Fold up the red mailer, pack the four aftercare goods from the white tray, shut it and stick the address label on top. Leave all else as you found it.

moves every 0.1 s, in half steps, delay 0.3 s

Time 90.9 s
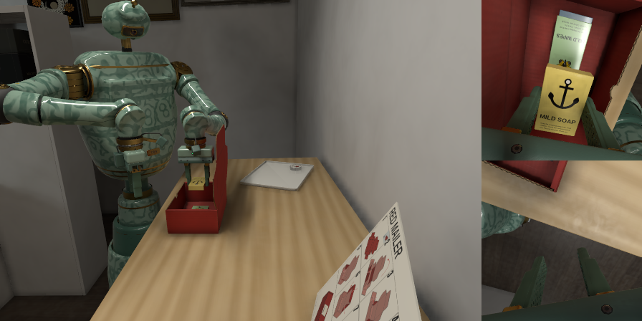C517 R421585465499600500552501414040e352518449 L460599500500600502400500507049e466554568

L504538502
hold
hold
hold
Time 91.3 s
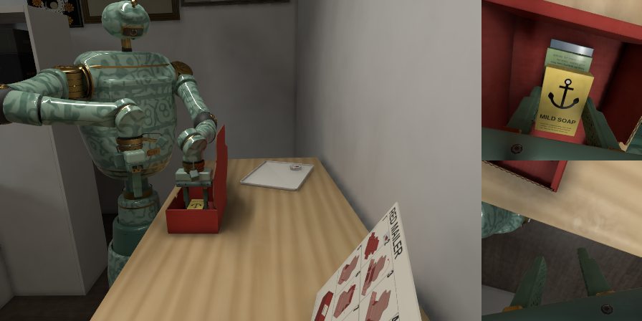C517 R421585465499600500552501415040e352518449 L459615495501600501400501507049e460556566

hold
L500500502
L500500504
hold
L500500502
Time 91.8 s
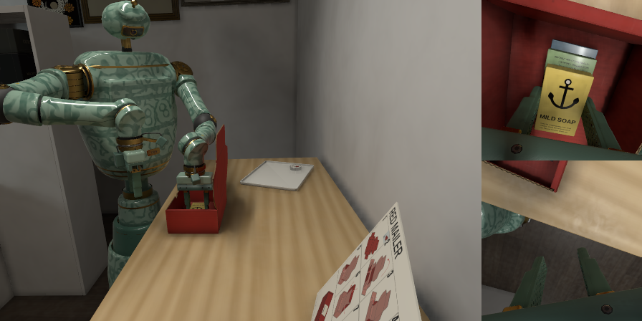C517 R421585465499600500552501415040e352518449 L460616495500600500400500506049e460556567

hold
hold
L500500502500500500517
hold
hold
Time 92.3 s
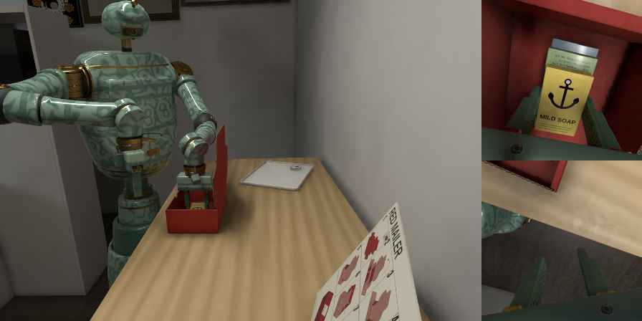C517 R421585465499600500552501414040e352518449 L460616495500600500400500506049e461557567

L498498500
L500492500
L500456500
L500418506
L503410532500496500500
